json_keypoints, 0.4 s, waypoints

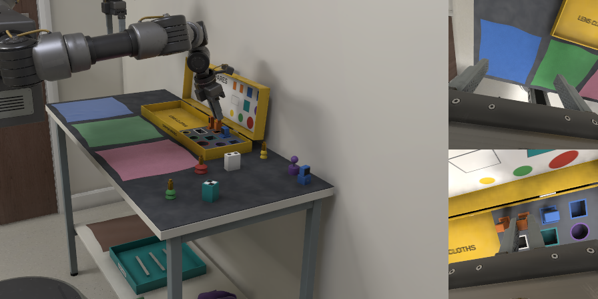R 700 -137 883, 34 -2 -94, -4 -100 1, 15. L 541 330 1093, 0 0 -100, 0 -100 0, 110. Base. Camera -215 -1605 1436, 50 78 -36, 85 -53 2
{"right": {"points": [658.6, -134.6, 995.4, 700.4, -119.8, 882.5, 698.8, -154.9, 882.8]}, "left": {"points": [541.1, 329.6, 1212.8, 541.0, 264.6, 1092.8, 541.0, 394.6, 1092.8]}, "base": [0.0, 0.0, 0.000]}

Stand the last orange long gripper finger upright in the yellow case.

{"right": {"points": [657.8, -136.7, 991.6, 699.2, -122.9, 878.8, 697.8, -153.5, 878.7]}, "left": {"points": [540.8, 329.6, 1212.7, 540.8, 264.6, 1092.7, 540.8, 394.6, 1092.7]}}
